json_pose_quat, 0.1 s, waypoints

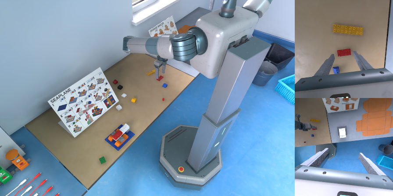R 414 -440 549, 0 0 -100, 0 -100 0, 128. L 505 -11 46, -1 0 -100, 27 -96 0, 79. Base. Camera -468 846 1168, 54 -40 -74, -59 -80 0
{"right": {"position": [0.414, -0.440, 0.549], "rotation": [0.001, -1.000, 0.001, 0.001], "gripper": 0.128}, "left": {"position": [0.505, -0.011, 0.046], "rotation": [0.000, -0.991, -0.135, 0.003], "gripper": 0.079}, "base": [0.000, 0.000, 0.000]}

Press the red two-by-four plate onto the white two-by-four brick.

{"right": {"position": [0.414, -0.439, 0.550], "rotation": [0.001, -1.000, 0.001, 0.000]}, "left": {"position": [0.506, -0.012, 0.046], "rotation": [-0.002, -0.990, -0.139, 0.001]}}
